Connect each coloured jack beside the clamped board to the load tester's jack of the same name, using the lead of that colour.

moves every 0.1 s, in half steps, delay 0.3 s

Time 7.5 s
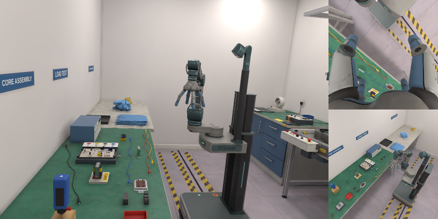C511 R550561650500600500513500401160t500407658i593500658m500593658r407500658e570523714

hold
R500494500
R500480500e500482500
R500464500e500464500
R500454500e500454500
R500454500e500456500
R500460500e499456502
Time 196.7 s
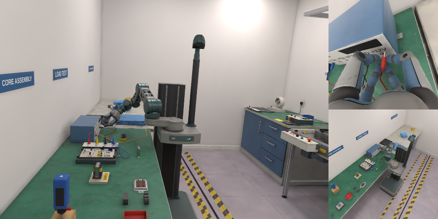C511 R384634757434564461545576548017t500476657i524500657m500512658r488500658e461551745

hold
Rt500504500i497500500
Rt500505500
Rt500505499i497500500
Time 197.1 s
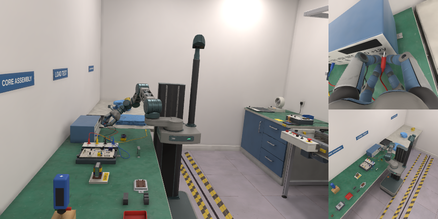C511 R384634757434564461545576548014t500479658i522500658m500512658r488500658e461551745

Rt500504499i497500500
Rt500505499
Rt500506498i497500500
Rt500507498m500499500
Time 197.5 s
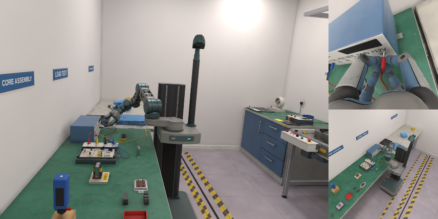C511 R384634757434564461545576548009t500484658i519500658m500512658r488500658e461551745

Rt500506497i497500500
Rm500497499
Rt500504497i496500499m500495498
hold
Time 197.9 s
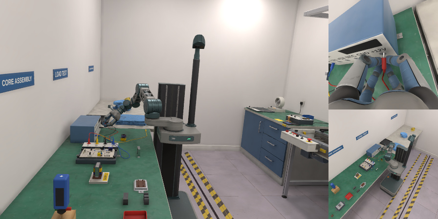C511 R384634757434564461545576548007t500487658i519500659m500513658r488500658e461551745

R502500501
R504498501t500497501i493500497m500500499
R508498503t500496502
R509496505501500498500t500496503
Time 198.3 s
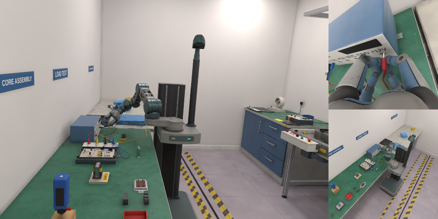C511 R384634757434564461545576548005t500488657i518500660m500512658r488500658e461551745

R512496507500506494500t500498502i495500498m500499500
R514494507501512485500t500501500i499500500
R517494506503516480500t500503498i501500500
R517496511505518476500
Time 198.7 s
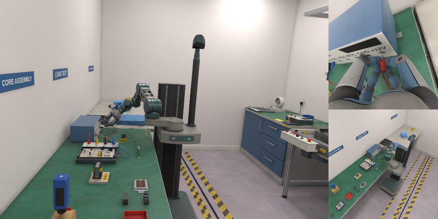C511 R386633758434565462547575547011t500483659i512500657m500513658r488500658e462550745

R519498513503520474500
R520500516505524470500
R520502516505526468500
R518504515506526466500
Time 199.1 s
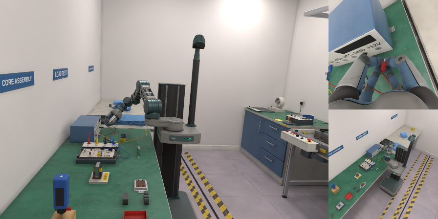C511 R389633760441576471564565541008t500486658i513500657m500513658r488500658e463543738

R517508517506526466500
R515512516506526466500
R513514516506528466500
R510518512507528464500
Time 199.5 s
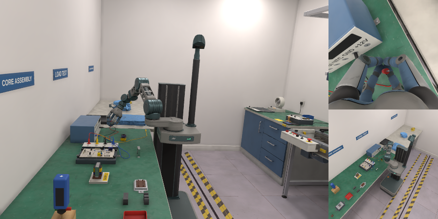C511 R394634764456589484584546529008t500486658i513500657m500513658r488500658e460538730

R507520511506526466500
R505522508505524468500
R505520508507522470500
R502520505505520474500
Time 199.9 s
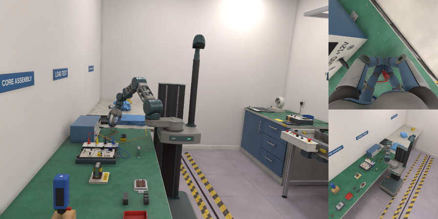C511 R397638767477597494596524513008t500486658i513500657m500513658r488500658e454539726

R499518502504516478500
R499518502502514482500
R500514500502508488500
R500508500
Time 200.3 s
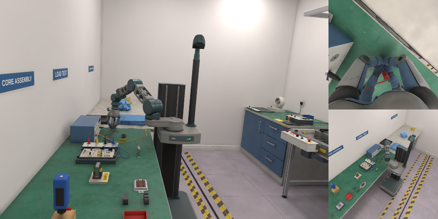C511 R398642769495600499600505499008t500486658i513500657m500513658r488500658e447543725

R500504500
R500502500
hold
hold
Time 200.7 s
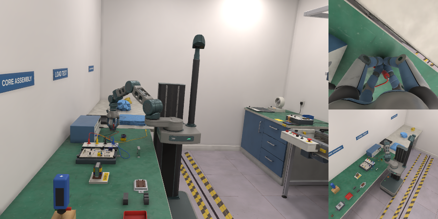C511 R398644769500600500600500495008t500486658i513500657m500513658r488500658e445545725

hold
R497496503
R493492508
R488492515
R484496522
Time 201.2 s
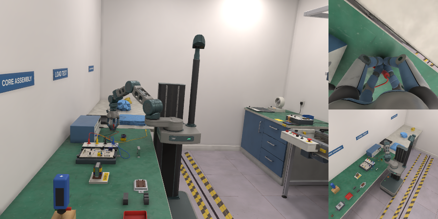C511 R398644769500600500600500496008t500486658i513500657m500513658r488500658e444545725

R478498524
R478502526
R479504522
R485506518
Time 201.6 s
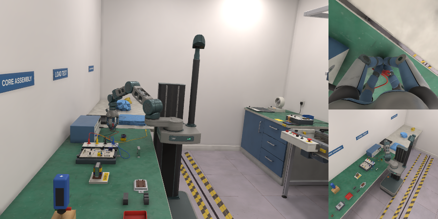C511 R395643772500600500600500496008t500486658i513500657m500513658r488500658e443548728

R490504511
R493504508
hold
hold
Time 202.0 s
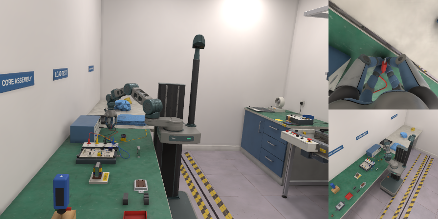C511 R391644776500600500600500496008t500486658i513500657m500513658r488500658e441552732

hold
Rt500496499i503500500m500503500r497500500
hold
hold
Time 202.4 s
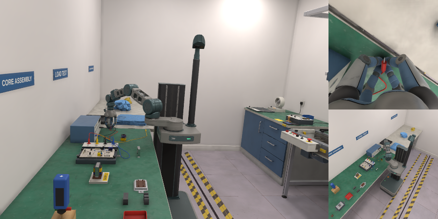C511 R391644777500600500600500496008t500486658i513500657m500513658r488500658e441553732

Rt500495501i503500500m500503500r497500500
Rm500503500r497500500
Ri503500500
Ri503500500m500503500r497500500
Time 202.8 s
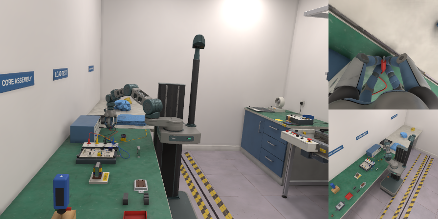C511 R391644777500600500600500496014t500482657i516500657m500515658r485500658e441553732

Rt500499500i503500500m500503500r497500500
Ri503500500
Ri503500500m500503500r497500500
Ri503500500r497500500
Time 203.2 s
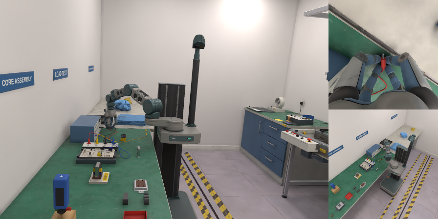C511 R391644777500600500600500496021t500478658i520500657m500519658r482500658e441553732

Ri503500500
Ri503500500r497500500
hold
Ri503500500r497500500
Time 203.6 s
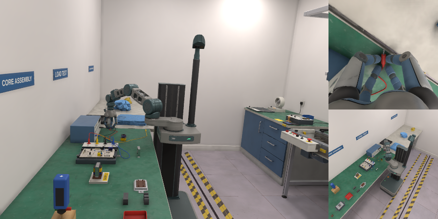C511 R391644777500600500600500496025t500478658i524500657m500522658r478500658e441553732

Rr497500500
Ri503500500
Rr497500500
Ri503500500
Ri503500499m500500499r497500499
hold
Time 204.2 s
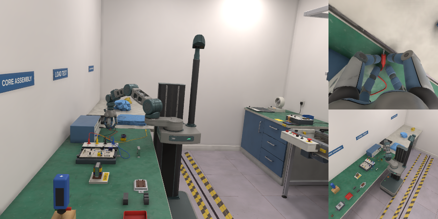C511 R391644777500600500600500496025t500478658i528500657m500522658r474500658e441553732

Ri503500500r497500500
Ri504500500r496500500
Ri505500500
Ri505500500
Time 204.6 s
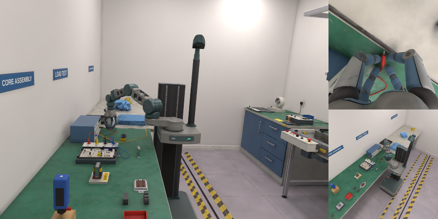C511 R391644777500600500600500496025t500478658i531500657m500522657r471500657e441553732

Ri505500501
Ri505500501
R500498500i506500501
R497494497i505500500
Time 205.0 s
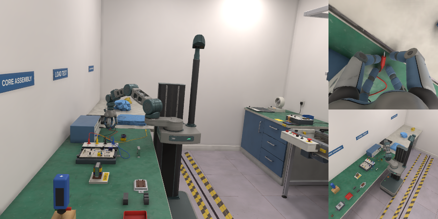C511 R391644777500600500600500496025t500478658i537500657m500522657r468500657e441553732

R495486496
R497478497
R501474498500498500500
R508472496498488499500
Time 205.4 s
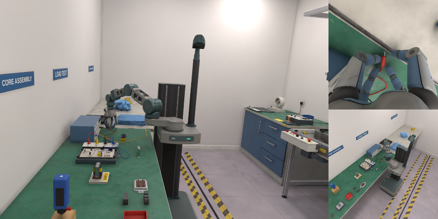C511 R390643777500600500600500496025t500478658i542500657m500522657r468500657e441552732

R514472492496476499500
R514474490496460499500
R512480490494448498500
R507486494492440497500
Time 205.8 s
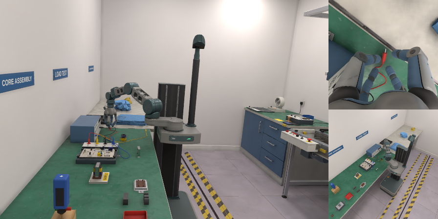C511 R391637776500600499600500504025t500478658i543500657m500522657r468500657e442549731

R503492499491440497500
R499496502492446497500
R499500502494458498500
R500500500496476499500
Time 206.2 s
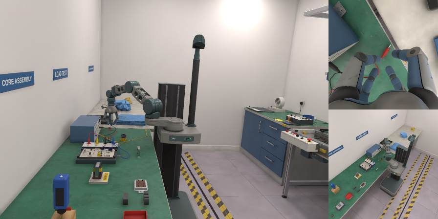C511 R393634774503600495590499543025t500478658i543500657m500522657r468500657e442547732

hold
hold
R500518500500504500500
R500534500500508500500
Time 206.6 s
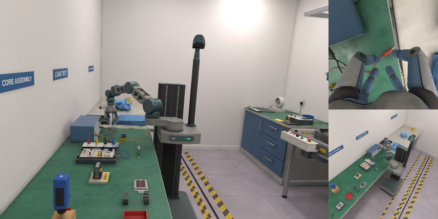C511 R393634774506600493580500561025t500478658i543500657m500522657r468500657e442548734

R500542500
R498536499502504501500
R500528500
R500518500500502500500
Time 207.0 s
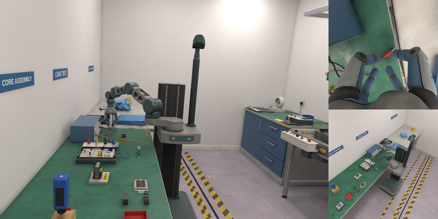C511 R393639774505600493582500558025t500478658i543500657m500522657r468500657e441551735

R502512501
hold
R501506496498500499500
R501502498
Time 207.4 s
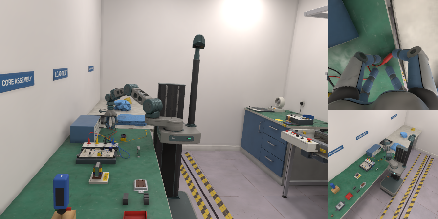C511 R393643775505600494583500556025t500478658i544500657m500522657r468500657e440552735

hold
Rt500504500m500497500
Rt500504500
Rt500504500
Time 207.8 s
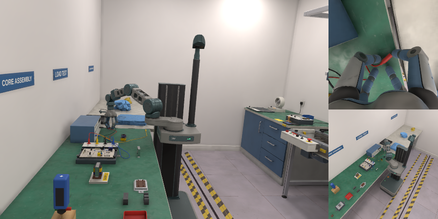C511 R393644775504600493583500556025t500478658i544500657m500522657r468500657e440553735

Rt500504500m500497500
hold
Rt500504500m500497500
Rt500504500m500497500
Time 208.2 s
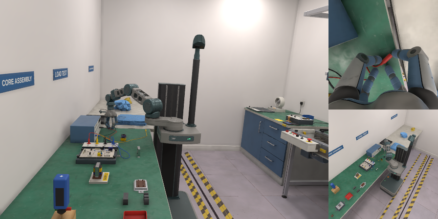C511 R393644775504600493583500556017t500483658i544500657m500519657r468500657e440553735

Rt500504500
Rt500504500m500497500
Rt500504500m500497500
Rt500504499m500497500
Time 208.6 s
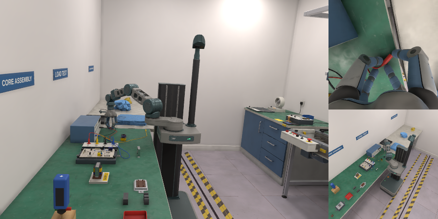C511 R393644775504600493583500556009t500487658i544500657m500516657r468500657e440553735

Rm500497499
Rt500501498m500496499
Rt500498499
Rt500496500
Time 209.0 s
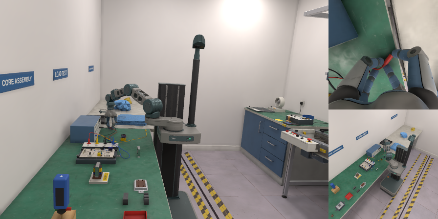C511 R393644775504600493583500556005t500490658i544500657m500514658r468500657e440553735

Rt500496500
Rt500497501
Rt500500501m500498499
Rt500502500
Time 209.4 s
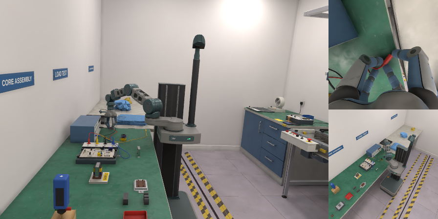C511 R393644775505600493583500556006t500486658i544500657m500511657r468500657e440553735

Rt500503500
Rt500504499
Rt500505499m500498499
Rt500506498m500497499
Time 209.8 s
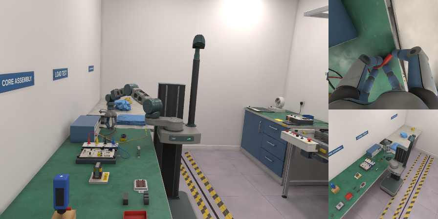C511 R393644775504600493583500556006t500486659i544500657m500510657r468500657e440553735

hold
Rt500505498
hold
hold
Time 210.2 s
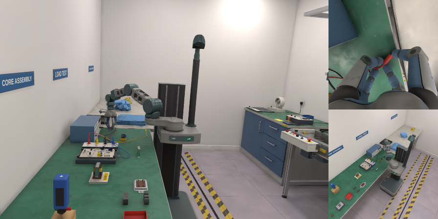C511 R393644775504600493583500556004t500488658i544500657m500511657r468500657e440553735

R500490500
R502476501
R502462501t500498500
R502460501t500497500
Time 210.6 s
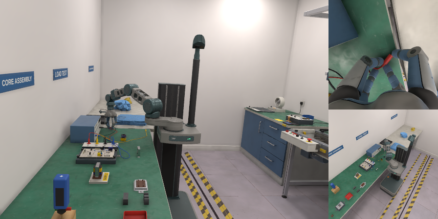C511 R393643775505600493583500556004t500489658i544500657m500512658r468500657e440552735

R500474500t500496500
Rt500498499
R500498500t500501499
Rt500504499m500497499
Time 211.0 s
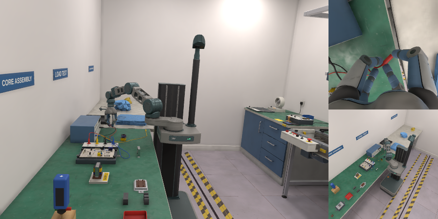C511 R393636775505600493583500556005t500485659i543500657m500510657r468500657e442549734

hold
Rt500504500
hold
R502486494498496506500t500504500
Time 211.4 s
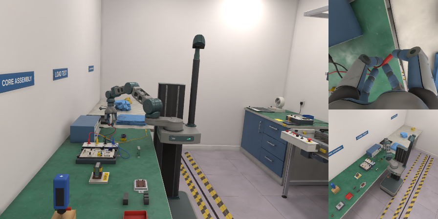C511 R393636775505600493583500557004t500486658i543500657m500509657r468500657e442549734

R505466487496490516500t500505499
R508462479495484526500t500505498
R510478474492480533500
R510494474489478536500
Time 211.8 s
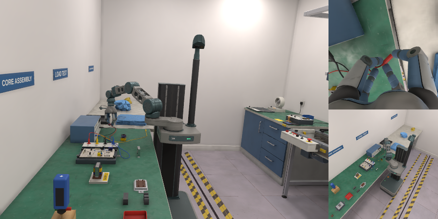C511 R393633774500600492581505559003t500488660i544500657m500510657r468500657e444546733

R510502474487476540500
R509506476488474545500
R508508477488474545500
R508508479488474545500
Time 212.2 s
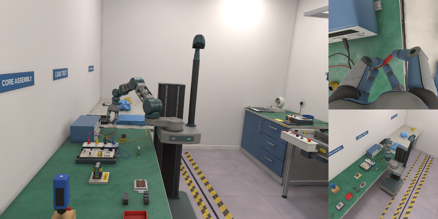C511 R394630768478596484567527570003t500489659i544500657m500511658r468500657e454538733

R507510481487472546500
R505512481487472546500
R506512479485472546500
R503516474488472545500
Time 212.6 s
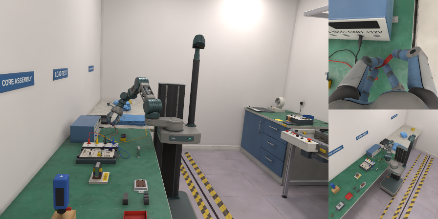C511 R395631763453583470540550577003t500489659i544500657m500511658r468500657e462540739

R500520472488474545500
R492524469490478539500
R481528472492484529500
R480522478494490517500
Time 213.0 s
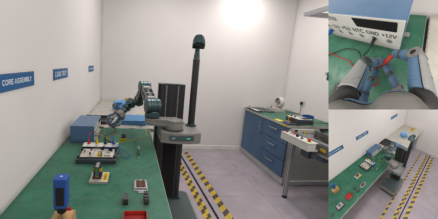C511 R395634757437562453506564577003t500489659i544500657m500511658r468500657e466550752

hold
R498502499499500502500
hold
hold
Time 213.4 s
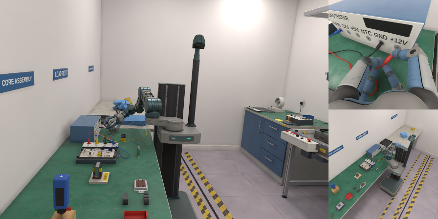C511 R392638753433551446491567574003t500489659i544500657m500511658r468500657e465560757

hold
R488506498498492493500
R476512495499486485500
R472512496499488487500
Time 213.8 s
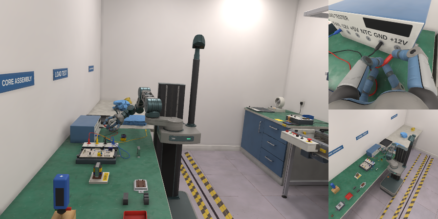C511 R391638753433551446491567574003t500489659i544500657m500511658r468500657e465560757

R476504495500494494500
R488500498499496497500
hold
Rt500499499
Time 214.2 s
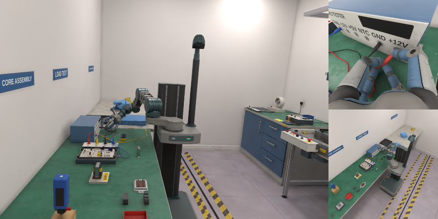C511 R387640752442555440491568573003t500489659i544500657m500511658r468500657e460563759

Rt500496500
hold
Rt500499499
Rt500502498
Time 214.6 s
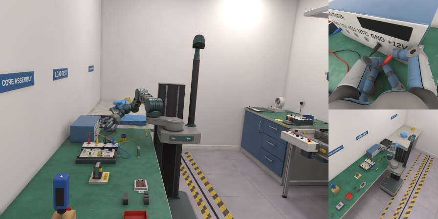C511 R386640752443555440490569572004t500486659i544500657m500509657r468500657e459564760

Rt500506497
R504500501502502501500
R506498502
Rt500502501
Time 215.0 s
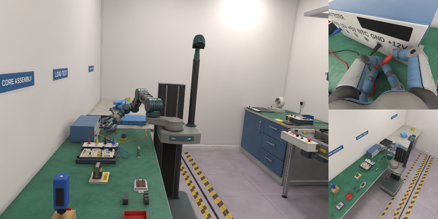C511 R386640752443555440490569572004t500485658i544500657m500508657r468500657e459564760

R498498499t500504500
R494498500t500504500
R492496504499502502500
R497494508498504506500t500504498
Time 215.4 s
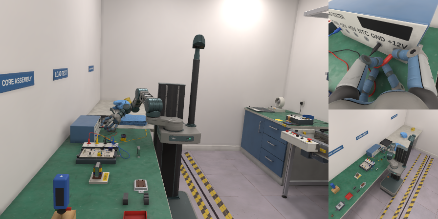C511 R387639752442556441491568573003t500487659i544500657m500509657r468500657e460563759

R503492510499506508500
R503494510498508510500
R500496506498510510500
R500498504498510510500
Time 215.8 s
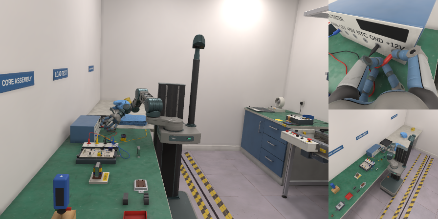C511 R386638754439553442490568573003t500488659i543500657m500510657r468500657e460563760

R501498503498510510500e513508488
R501498503498510510500
R502498501498510510500
R501500503498510510500
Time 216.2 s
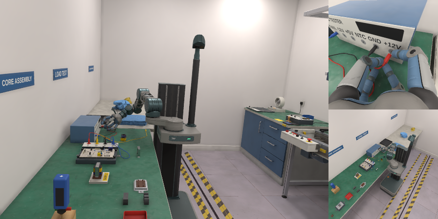C511 R386637755431548446491568572003t500488658i543500657m500510657r468500657e463564759

R501498503498510510500
R500498500498510510500t500499500
R499498502498508510500t500498500
Rt500497499
